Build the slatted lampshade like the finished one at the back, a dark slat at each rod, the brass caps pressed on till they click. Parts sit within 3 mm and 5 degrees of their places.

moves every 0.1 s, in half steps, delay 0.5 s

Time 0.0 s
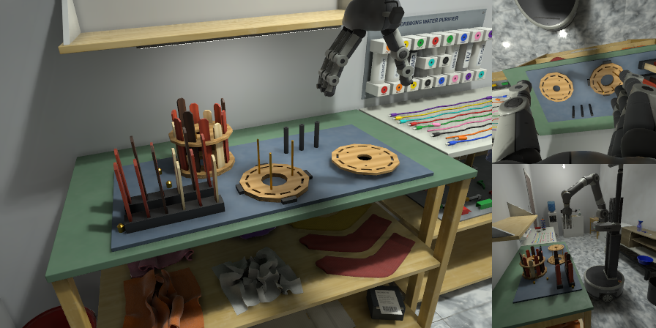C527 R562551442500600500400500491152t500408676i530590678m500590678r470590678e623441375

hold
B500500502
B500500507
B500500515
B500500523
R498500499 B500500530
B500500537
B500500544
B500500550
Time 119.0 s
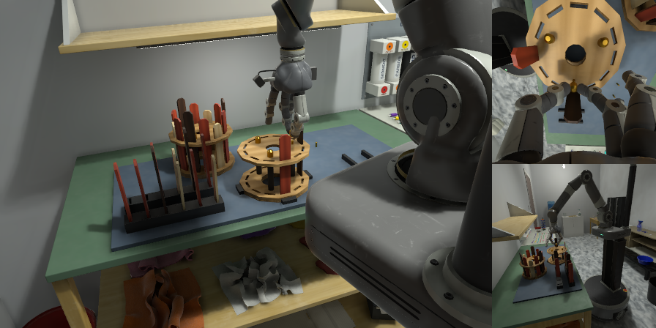C527 R525587469500600500469500595010t500482675i530595676m500515678r470594677e538451397

hold
R500500500
hold
hold
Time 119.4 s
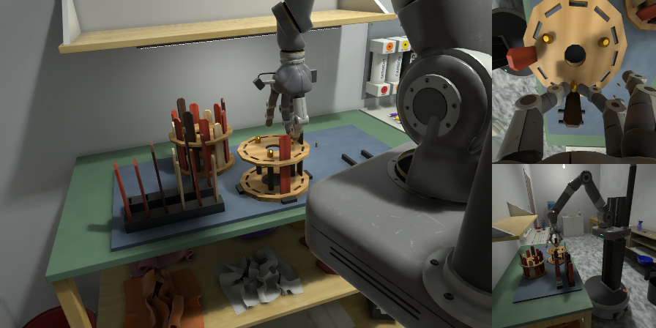C527 R525588469500600500470500595010t500482675i530595676m500515678r470594677e538451398

R500502500
R500504500
R500506500
R500510500
R500510500
R500510500
R500510500
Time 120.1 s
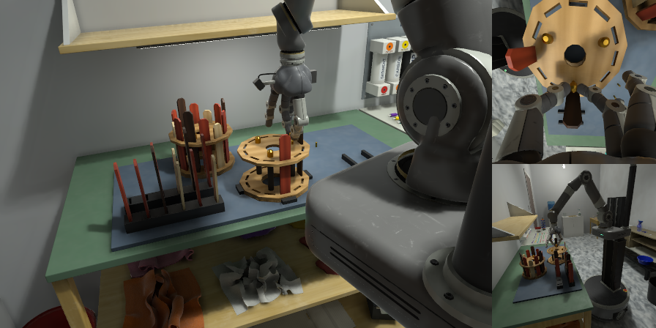C527 R525589469500600500470500595010t500482675i530595676m500515678r470594677e538451398

R500510500
hold
hold
Rt500507498m500489496
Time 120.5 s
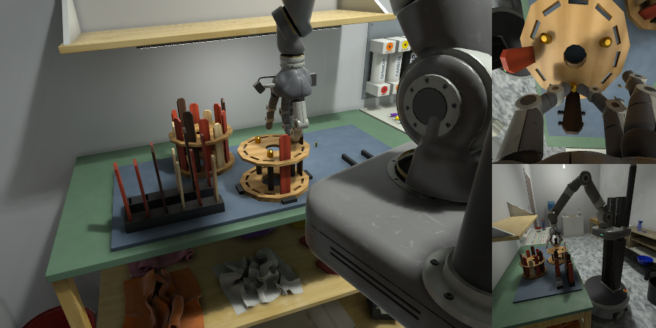C527 R525591469500600500470500595010t500482675i530595676m500515678r470594677e538452399

R500500500t500502499m500497499
R500498500t500499500m500501500
R500496500t500498500m500502500
R500492500t500497500m500503500
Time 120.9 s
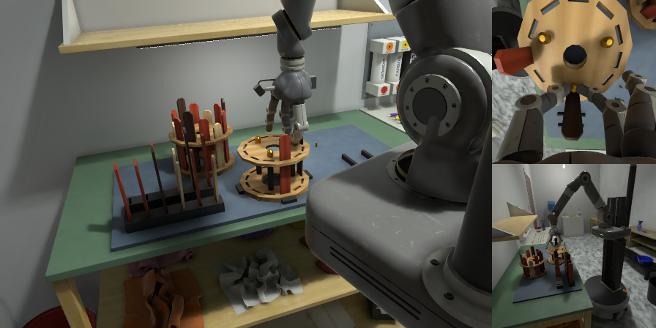C527 R525592469500600500470500595010t500482675i530595676m500515677r470594677e537453400

R500486500t500496500m500503500
R500482500
R500482500i500514493m500503500r500514493
R500490500i500517491r500517491
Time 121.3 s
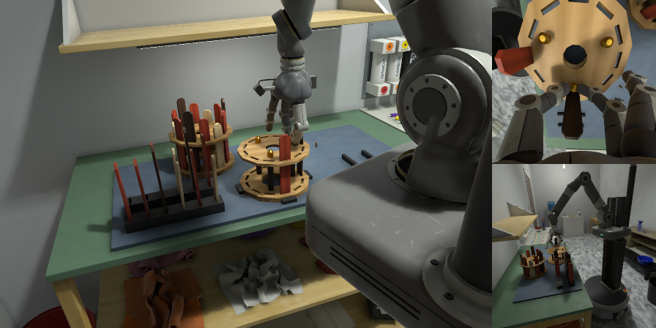C527 R525592469500600500470500595013t500480676i530595676m500517678r470594677e537453400

Rt500499500i500517490m500502500r500517490
R500500500i500516489r500514490
Ri500514490r500512491
Rt500504500i500510491m500496500r500512491
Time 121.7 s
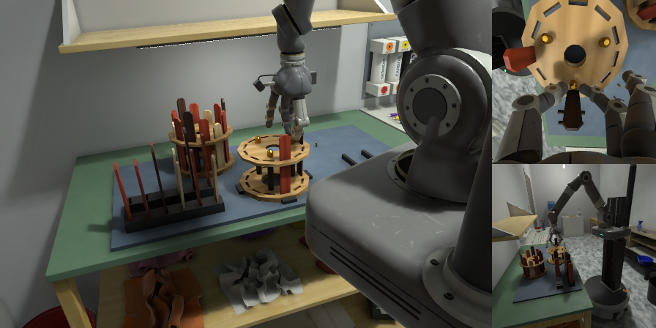C527 R525589469500600500470500595020t500477676i530595676m500520678r470595677e538452399

Rt500505500m500495500
Rm500495500
Rt500505500m500495500
Rt500505500m500495500
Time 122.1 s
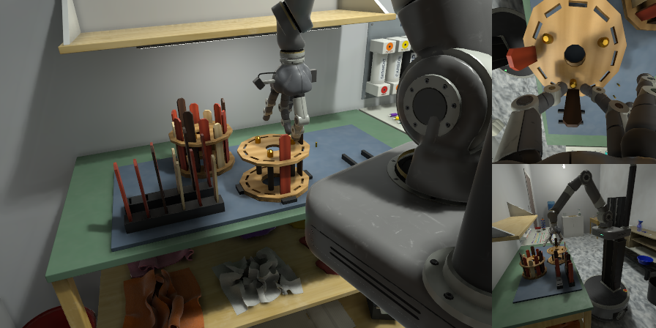C527 R525588469500600500470500595023t500476676i530617663m500522678r470615665e538451398

Rt500505500m500495500
Rt500505500m500495500
Rt500505500m500495500
Rt500505500m500495500
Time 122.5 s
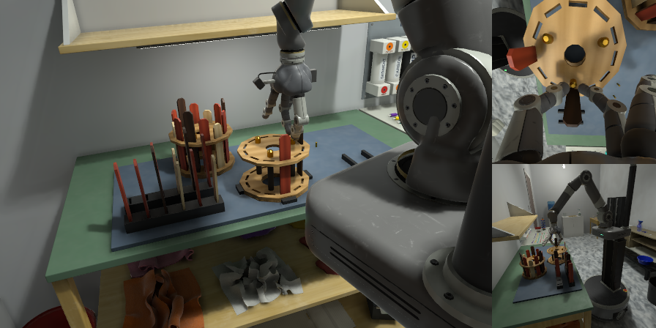C527 R525588469500600500470500595014t500480676i530619662m500517678r470624658e538451398

Rt500505500m500496500
Rt500502499m500495498
R500504500t500510495i500503498m500483492r500498502
R500510500t500506497i500494505m500489495r500490508
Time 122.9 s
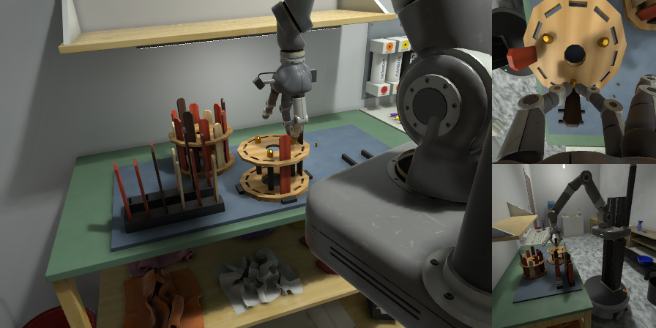C527 R525588469500600500470500595003t500485676i530619662m500512678r470624658e538451398

R500512500t500503499m500495498r500490508
R500514498t500504499i500496503m500492497r500494505
R500516498t500505499i500501499m500491497r500498501
R500520498t500505498i500503497m500490496r500500499
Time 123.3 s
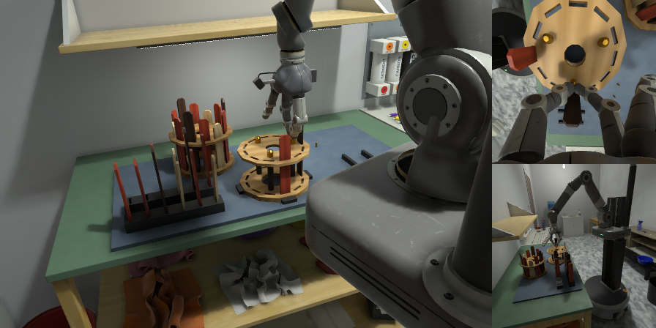C527 R525588469500600500470500595000t500489676i530619662m500508678r470624658e538451398

R500524498t500506498m500489495r500502499
R500528498m500487494r500499501
R502530498
R500536498t500507498m500484494r500498502
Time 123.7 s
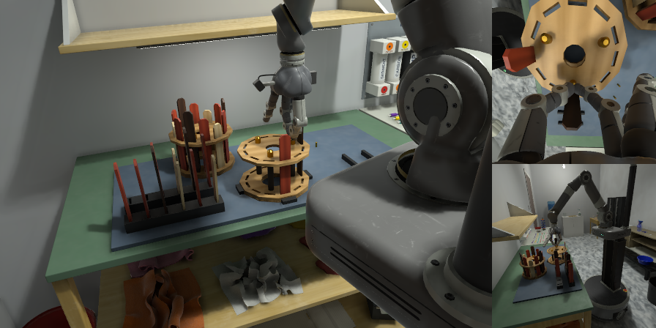C527 R525589469500600500470500595000t500490675i530614666m500508678r470615665e538452399

R500502504500500500500i500505496m500483493
R500502502t500508497m500482492r500500499
Rm500482491r500502498
Ri500504497m500484492r500502498
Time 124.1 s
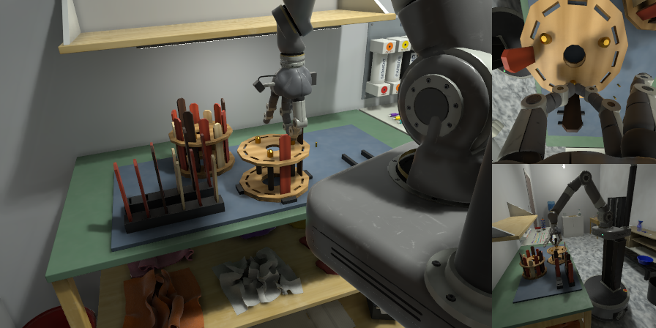C527 R525590469500600501470499595000t500491674i530612667m500509678r470615665e538452399

Rt500510496m500482491r500496502
Rm500481491
Rt500511495m500480490r500495504
R500498498498498500500t500508497i500504497m500484492r500500501
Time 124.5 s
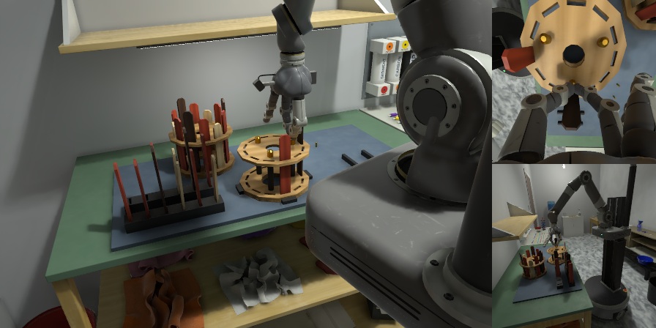C527 R525589469500600501470499595000t500490675i530612667m500507678r470613666e538452398

R500486498t500497499i500505496m500498496r500507495
R495468493500512500500t500487501i500509493m500512499r500512491
R483450488502530500500t500484501i500509492m500516500r500512491
R466444480502544498500r500509493
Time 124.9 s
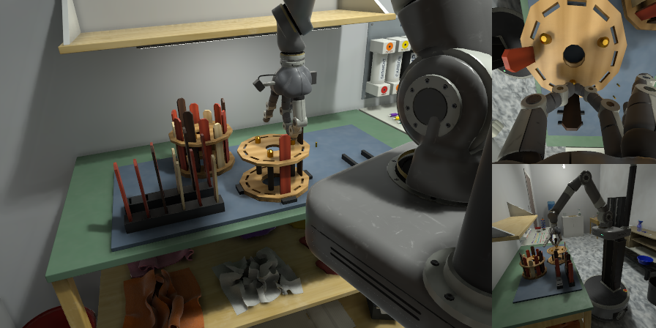C527 R525589469500600501470499595000t500490675i530613666m500508678r470610668e538452399

R451450474502550498500
R436456466502550498500
R425460457500550498500
R419464452500550498500
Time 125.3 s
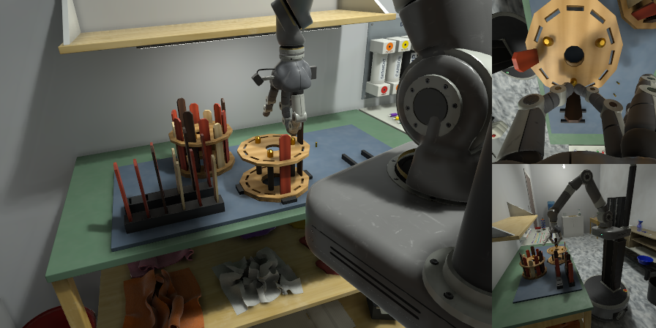C527 R524584468500600500477499597005t500485675i530619662m500513676r470619662e539450396

R415470452502546500500
R413476451502544500500
R411482449500544498500
R411488449500546498500
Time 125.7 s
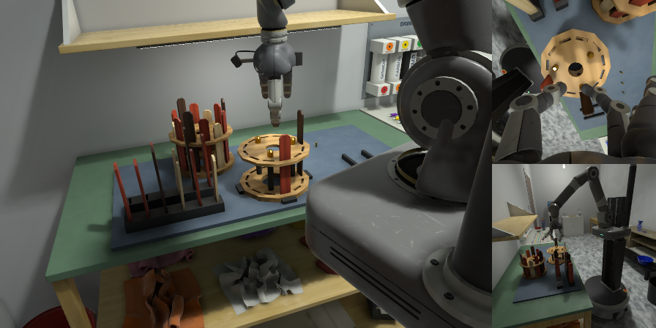C527 R512573461501600502514498599026t500474676i530624657m500524678r470624657e536446385

R411496449502548500500
R415502450502548500500
R421510452502550500500
R432522462502552498500
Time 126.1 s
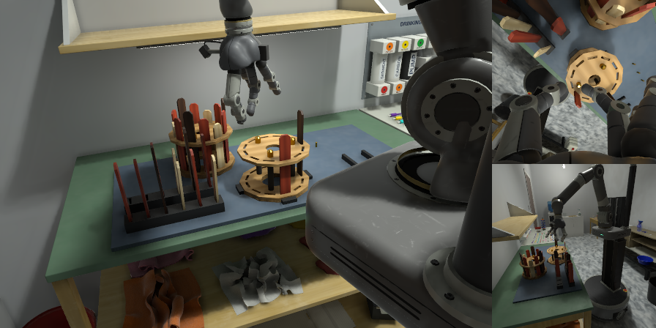C527 R493567450503600503549496587026t500474676i530625657m500524678r470625657e532444376

R447532470502552498500
R466536480500540500500
R485536492500524502500
R498530500500512500500
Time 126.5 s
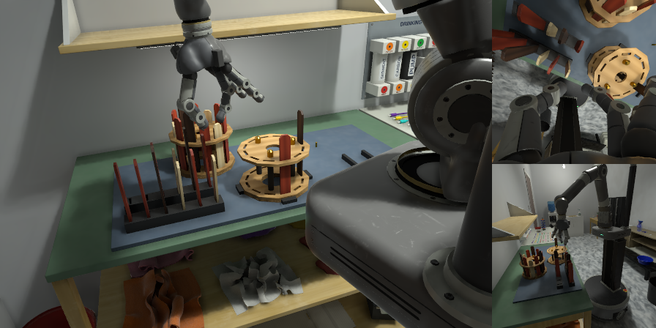C527 R473566439505600503577494563027t500474676i530625657m500524678r470625657e524445371

R500518500500504500500
R500508500
R502504500
hold
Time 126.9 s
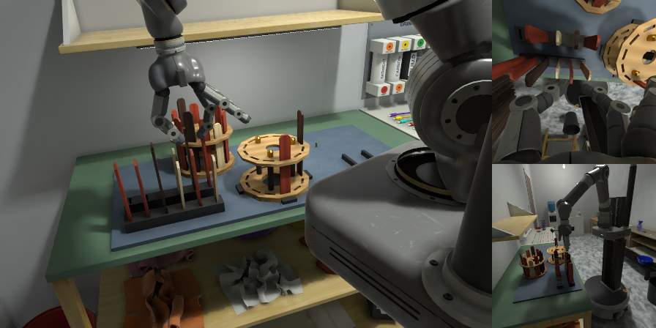C527 R463573433507600502594492534027t500474676i530625657m500524678r470625657e514450369

R500500500
hold
hold
R500506500t500505500m500495500
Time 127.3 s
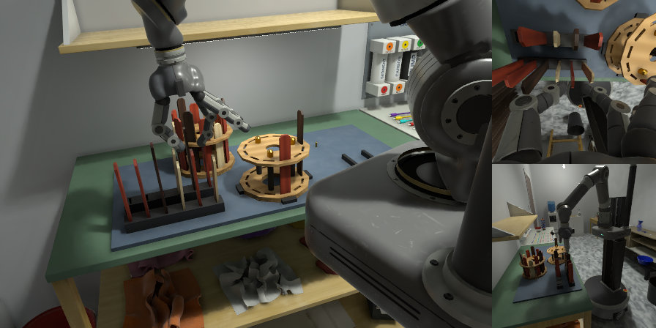C527 R463577433507600502595492530027t500474676i530625657m500524678r470625657e511451370

R498512502
R498516502
R500518502502500502500t500505500m500495500
R500518500t500504500m500495500
R500514500t500504500
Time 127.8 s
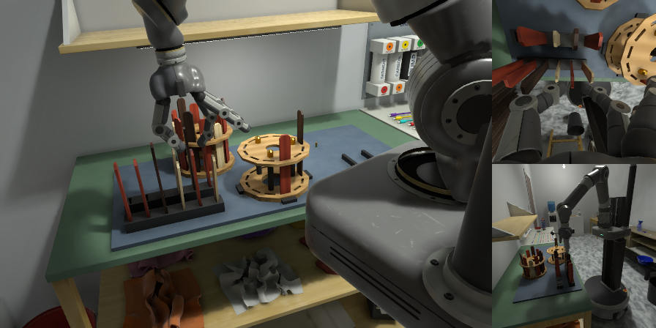C527 R463577433507600502595493530026t500474676i530625657m500524678r470625657e511451370

R500510500t500504500m500495500
Rt500504500m500495500
R502502500t500504500m500495500
R500498500t500504500m500495500
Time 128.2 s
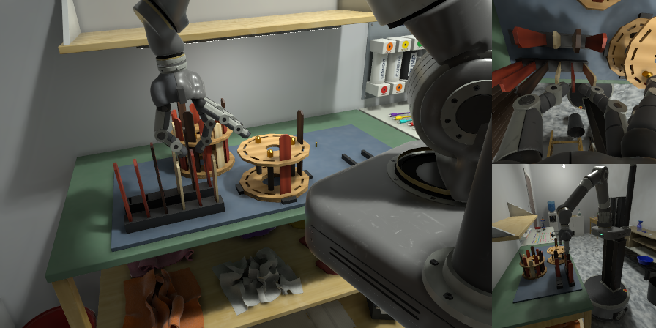C527 R463581433506600503595493530015t500480676i530625657m500518678r470625657e510453371

R500486500t500501500m500499500
R500468500t500505498i500497503m500491496r500498502
R502442500t500509496i500493506m500484492r500494505
R502416500500502500500t500512494i500493506m500480490r500493506
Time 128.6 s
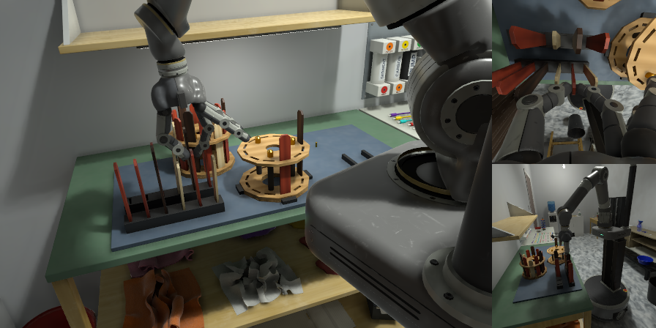C527 R462583433506600503595493530005t500484676i530625657m500512678r470625657e509453371

R504400502i500492506r500493506
R507396507498504502500t500512495i500492506m500481491r500492506
R520398515498508502500i500492506r500492506
R534404520498512502500i500492505r500492506
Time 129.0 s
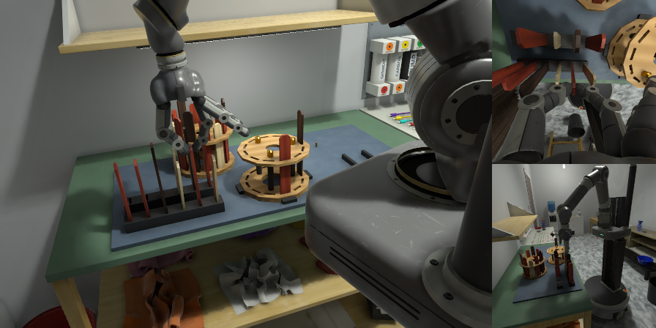C527 R463578433506600503595493530002t500485676i530624658m500511678r470624658e510452370

R553418526498516504500i500492505r500492505
R573434533500520504500i500492505r500495504
R588456537500522502500i500492505
R596474538498522500500i500493504r500497502
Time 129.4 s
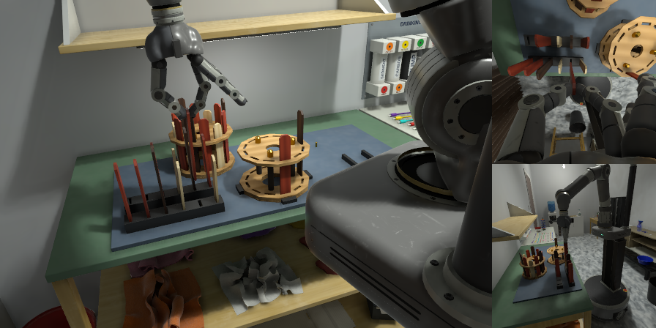C527 R464556434505600502596495528000t500486675i530614666m500510677r470614666e520446366

R596488538498520498500i500496502r500498501
R600498538500520496500
R600506536500520496500i500498500
R601514534498520496500i500498501r500498501
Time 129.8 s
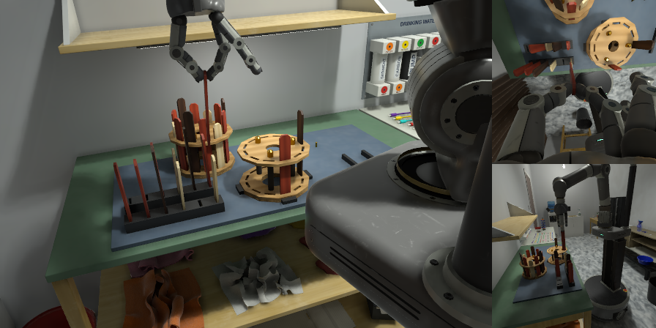C527 R477539440502600502599498515000t500486675i530604672m500510677r470606671e532441365

R598520536498520496500i500497501
R594524535500518496500
R589534531500516496500i500497501r500498501
R577542527501514494500
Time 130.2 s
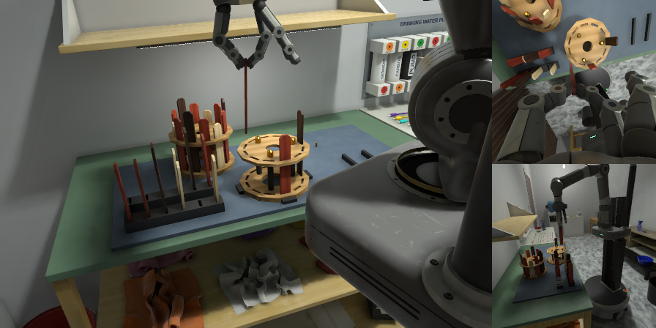C527 R499537449503600501600497499000t500486675i530599675m500510677r470604672e541438365

R550544518500510496500
R523538509500506498500r500498501
R508526501
R500516500
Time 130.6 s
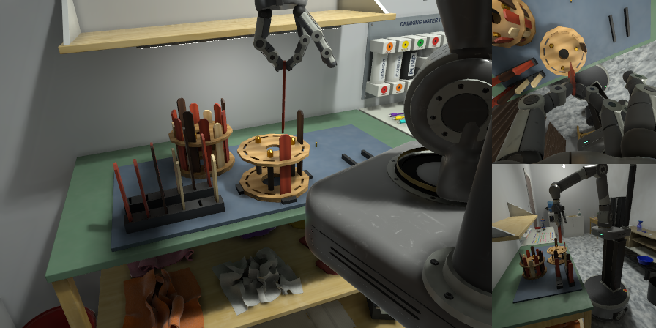C527 R521541457505600499599495484000t500486675i530595676m500510677r470603673e544438367

R498508500
hold
R500500500
R500502500
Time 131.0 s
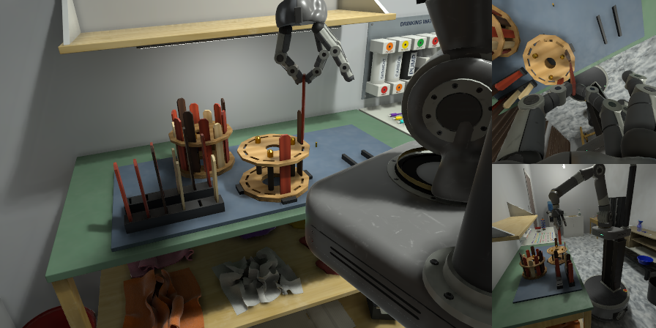C527 R531551460507600498597493477000t500486675i530594676m500510677r470601674e541440372

hold
R500500500
hold
hold
R500506500
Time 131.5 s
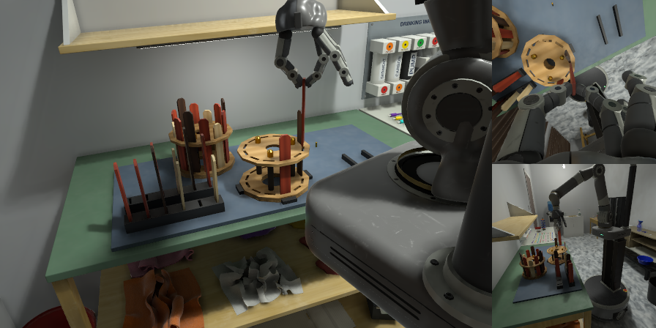C527 R531552460507600499597493477000t500486675i530594676m500510677r470600674e540440373

R500512498
R500520498
R500528500e481506510
R500542502
R498554502
R500568500498500500500
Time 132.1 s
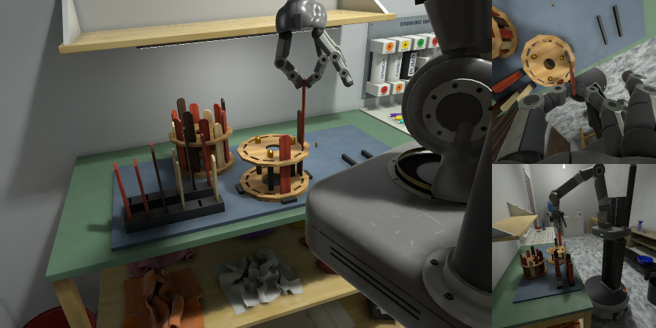C527 R531553460507600499597493478000t500486675i530594676m500510677r470600674e539441373

R500574500
R500566502
R500550500
R502536498
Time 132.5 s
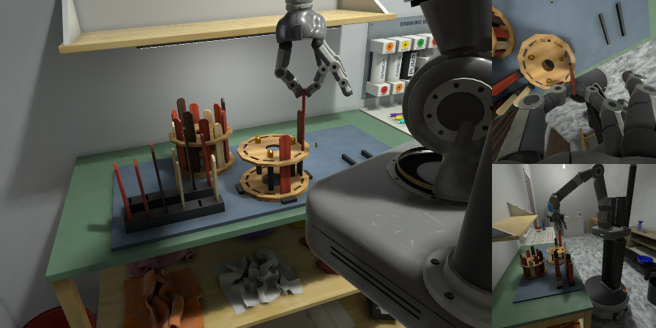C527 R531560460507600499597492478000t500486675i530594676m500510677r470600674e536442375

R500524500
R498516500
R500512500
hold
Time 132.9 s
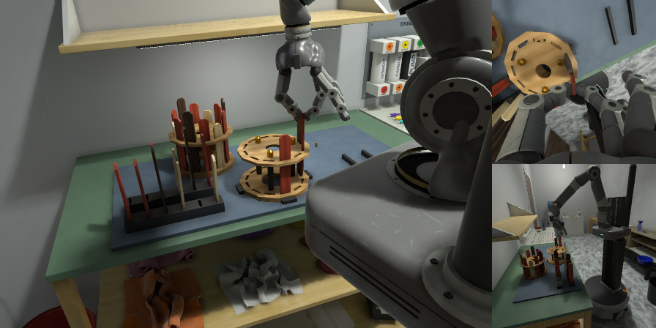C527 R531575460508600497597492478000t500486675i530594676m500510677r470600674e529447383

hold
hold
Rt500509496m500485493r500499500
R500498500t500503499m500495498
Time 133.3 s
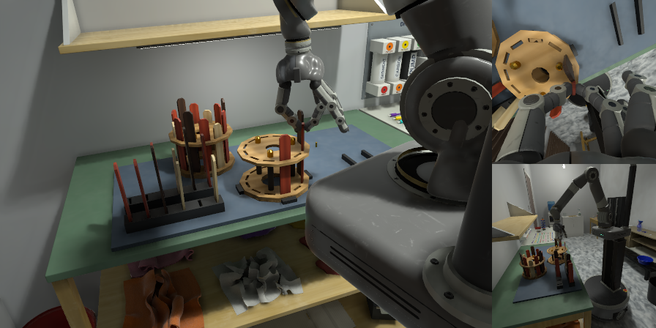C527 R531581460508600498597492478000t500486675i530594676m500510677r470600674e527449386

Rt500499500m500501500r500501500
R500496500t500498500m500502500r500501500
R500486500t500497500m500503500
R500474500t500496500m500503500
R494458497500498500500t500489500i500515492m500511500r500512493
R482444498500496500500t500491500i500517491r500514491
R456444497500490500500i500517490r500512492
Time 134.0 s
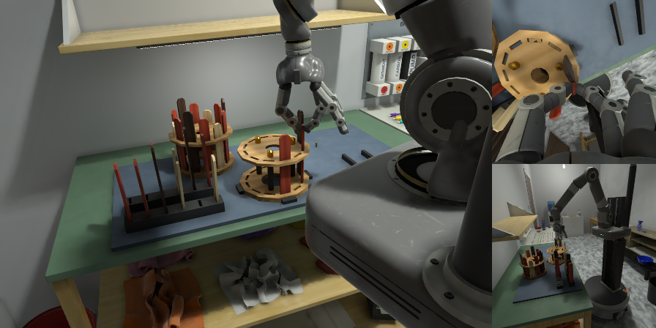C527 R531582460508600498597492478002t500486675i530594676m500511678r470599675e526449386

R428452494500484500500i500516489r500513490
R410462491500482500500i500514490r500514489
R405470489500482500500i500510492
R404478491500482500500r500505496
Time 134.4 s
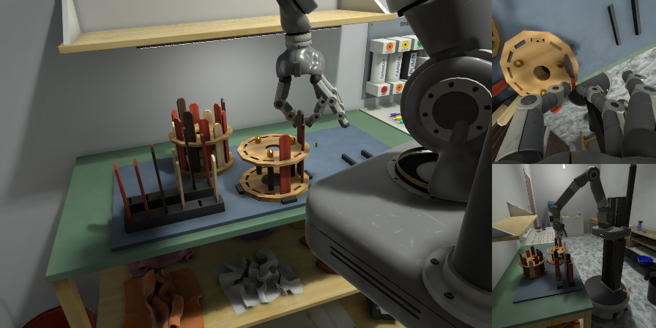C527 R530576460507600498597492478012t500481675i530597675m500516678r470602673e529447383

R402482490498480500500i500502498r500502498
R400486490498480502500r500501499
R400490490500480502500i500501499r500502498
R403494488502480502500
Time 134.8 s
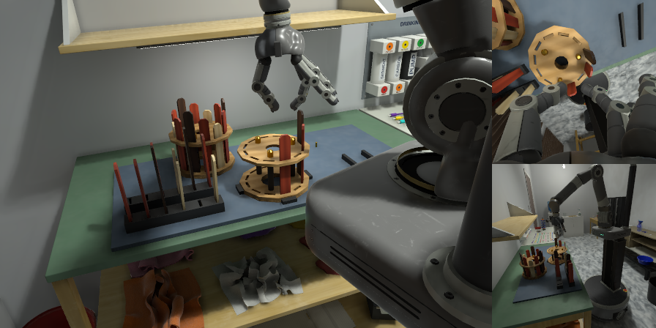C527 R516565459507600499599493489026t500475675i530619662m500524678r470618663e529444377

R403498488500480502500
R403504488500480502500
R402512490500480502500
R414524492502482500500
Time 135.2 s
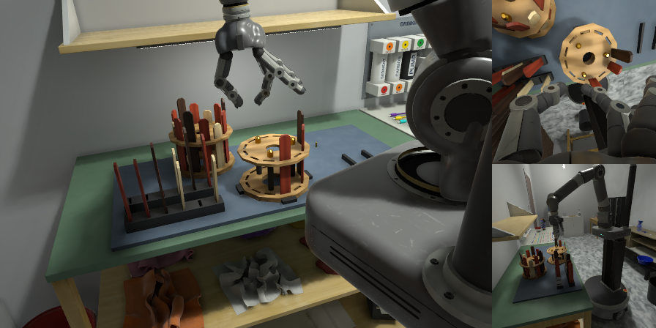C527 R494561456508600500600492503026t500474675i530624658m500524678r470622659e523446375

R432536492502486500500
R462538496500492502500
R486532498500496502500
R498520502
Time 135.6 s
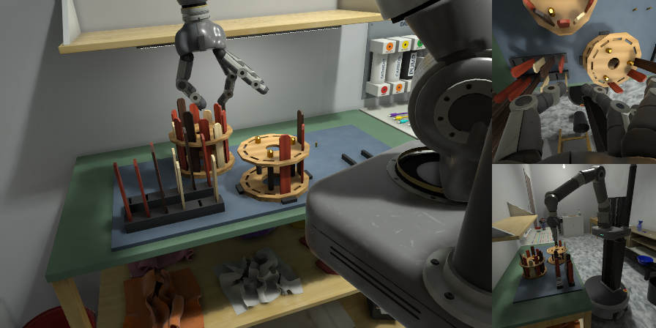C527 R472560454507600501598493519026t500474675i530624657m500524678r470622659e515451376

R502512500
R502506500
R502504500
hold
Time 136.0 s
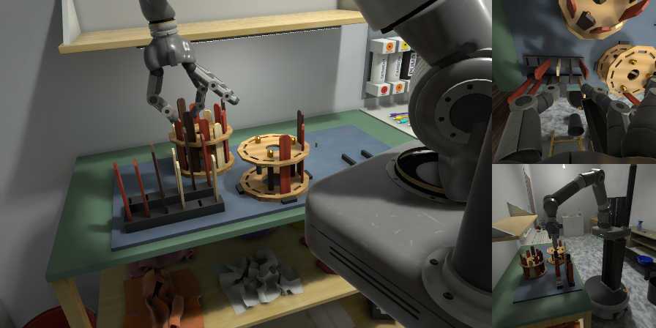C527 R457567452508600502595492530026t500474675i530624657m500524678r470622659e506458378

hold
hold
R500504500t500504500m500495500
R500510500
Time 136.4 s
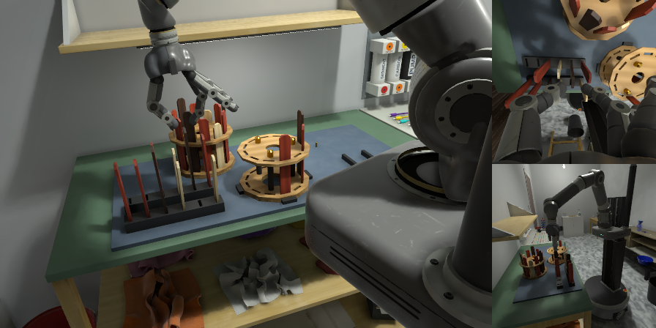C527 R456570452507600502595493530026t500474675i530624657m500524678r470622659e505458379

R500518500m500495500
R500520500t500504500m500495500
R500518500t500504500m500495500
R500514500m500495500
